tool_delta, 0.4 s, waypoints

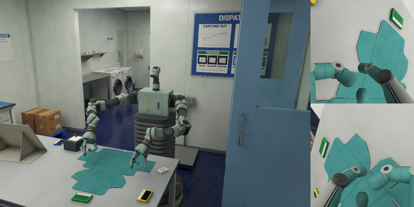R -453 726 1383, -9 75 -66, 21 66 72, 10, tips 0 0 147, 16 9 108, -17 9 108. L -129 740 1257, -52 73 -44, -56 -68 -47, 9, tips 0 0 146, 16 -9 108, -16 -9 108. Base. Camera 1619, 0 26 97, 100 -1 0

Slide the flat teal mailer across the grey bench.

R517496552509492480500t500500500i500500501m500500500 L495496530492501500501t500500500i500500500m500500500 B500500500
